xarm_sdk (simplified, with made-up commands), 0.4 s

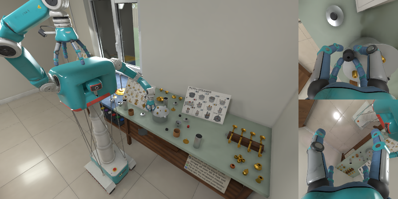R 365 -209 786, 0 0 -100, 0 100 0, 126, tips 0 -73 123, 72 0 123, 0 72 123, -72 0 123. L 324 411 108, 0 1 -100, -50 87 0, 37, tips 0 26 123, 25 0 123, 0 -25 123, -25 0 123. Base. Camera 1002 -485 970, -51 66 -55, 79 61 0
right.set_servo_cartesian([364.9, -209.4, 786.3, 179.9, -0.1, 180.0])
right.set_gripper_position(850)
right.move_thumb(0.0, -72.6, 123.2)
right.move_index(72.4, 0.0, 123.3)
right.move_middle(0.0, 72.4, 123.3)
right.move_ring(-72.4, 0.0, 123.3)
left.set_servo_cartesian([323.8, 411.2, 108.1, 179.8, 0.3, -150.3])
left.set_gripper_position(252)
left.move_thumb(0.0, 25.6, 122.5)
left.move_index(24.8, 0.0, 123.0)
left.move_middle(0.0, -25.1, 122.9)
left.move_ring(-24.8, 0.0, 123.0)
base.move(0.0, 0.0, 0.0)

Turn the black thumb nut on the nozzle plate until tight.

right.set_servo_cartesian([365.0, -209.4, 786.3, 179.9, -0.1, 180.0])
right.move_thumb(0.0, -72.5, 123.2)
right.move_index(72.3, 0.0, 123.3)
right.move_middle(0.0, 72.3, 123.3)
right.move_ring(-72.3, 0.0, 123.3)
left.set_servo_cartesian([325.3, 411.2, 111.1, 179.7, 0.4, -150.3])
left.set_gripper_position(196)
left.move_thumb(0.0, 21.0, 122.5)
left.move_index(19.9, 0.0, 123.0)
left.move_middle(0.0, -21.1, 122.9)
left.move_ring(-19.3, 0.0, 123.0)
